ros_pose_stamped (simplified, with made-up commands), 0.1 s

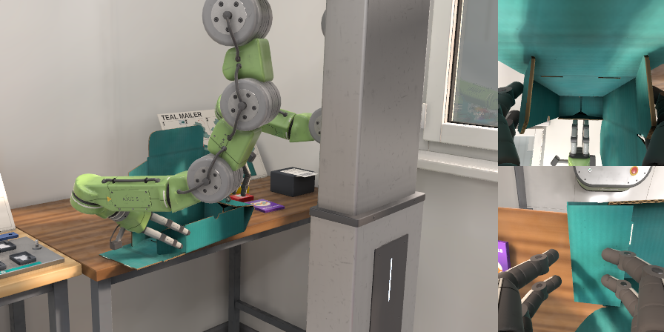R 420 -138 891, 2 -5 -100, -5 100 -5, 50, tips 18 -34 147, 18 32 146, -18 33 146, -18 -33 146. L 404 133 842, 4 -83 -56, 100 4 0, 126, tips 18 80 140, 18 -74 144, -18 -82 141, -18 80 141. Base. Camera -719 1044 1324, 66 -73 -21, -74 -67 2
right_pose: {position: {x: 0.4197, y: -0.1383, z: 0.8911}, orientation: {x: -0.027, y: 0.999, z: -0.026, w: 0.009}}
right_gripper: {position: 0.0499}
right_thumb: {thumb_x: 0.0184, thumb_y: -0.0335, thumb_z: 0.1466}
right_index: {index_x: 0.0184, index_y: 0.0324, index_z: 0.1457}
right_middle: {middle_x: -0.0184, middle_y: 0.0334, middle_z: 0.1460}
right_ring: {ring_x: -0.0184, ring_y: -0.0335, ring_z: 0.1463}
left_pose: {position: {x: 0.4040, y: 0.1334, z: 0.8417}, orientation: {x: 0.610, y: 0.639, z: -0.324, w: 0.338}}
left_gripper: {position: 0.1261}
left_thumb: {thumb_x: 0.0185, thumb_y: 0.0798, thumb_z: 0.1405}
left_index: {index_x: 0.0184, index_y: -0.0744, index_z: 0.1437}
left_middle: {middle_x: -0.0184, middle_y: -0.0820, middle_z: 0.1405}
left_ring: {ring_x: -0.0184, ring_y: 0.0804, ring_z: 0.1415}
base: {forward: 0.0000, left: 0.0000, turn_left: 0.000}

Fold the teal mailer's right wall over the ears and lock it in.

right_pose: {position: {x: 0.4187, y: -0.1386, z: 0.8820}, orientation: {x: -0.026, y: 0.999, z: -0.028, w: 0.009}}
right_gripper: {position: 0.0515}
right_thumb: {thumb_x: 0.0184, thumb_y: -0.0338, thumb_z: 0.1466}
right_index: {index_x: 0.0184, index_y: 0.0341, index_z: 0.1463}
right_middle: {middle_x: -0.0184, middle_y: 0.0336, middle_z: 0.1461}
right_ring: {ring_x: -0.0184, ring_y: -0.0333, ring_z: 0.1464}
left_pose: {position: {x: 0.4038, y: 0.1334, z: 0.8412}, orientation: {x: 0.610, y: 0.639, z: -0.325, w: 0.338}}
left_gripper: {position: 0.1002}
left_thumb: {thumb_x: 0.0185, thumb_y: 0.0674, thumb_z: 0.1463}
left_index: {index_x: 0.0184, index_y: -0.0522, index_z: 0.1494}
left_middle: {middle_x: -0.0184, middle_y: -0.0466, middle_z: 0.1509}
left_ring: {ring_x: -0.0184, ring_y: 0.0461, ring_z: 0.1502}
